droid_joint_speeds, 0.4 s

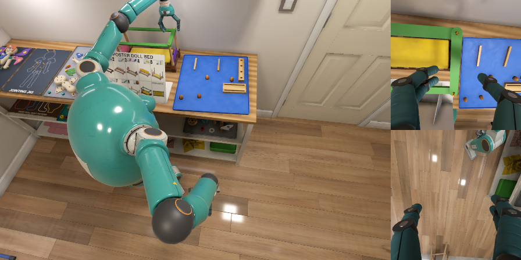R joints 65 134 -113 144 69 -36 -22, 112 -455 64, 1 1 -100, 64 77 1, 126, tips 0 -75 146, 12 74 147, -12 74 147. L joints 96 58 -63 40 -92 100 -46, 610 415 278, 3 -2 -100, 65 -76 4, 74, tips 0 51 146, 12 -41 147, -12 -41 147. Torso joints 472. Base. Camera -30 -603 1024, 30 41 -86, 75 -66 -5

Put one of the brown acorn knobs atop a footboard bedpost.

[0.00, 0.00, 0.00, -0.01, 0.01, 0.00, -0.01, 0.00, 0.000, 0.000, 0.000, 0.000, 0.000, 0.000, 0.000, 0.000, 0.000, 0.00, -0.01, 0.00, 0.00, 0.00, 0.00, 0.00, 0.62, 0.000, -0.026, 0.000, 0.000, 0.017, 0.000, 0.000, 0.017, 0.000, 0.000, 0.029, -0.023, -0.218]
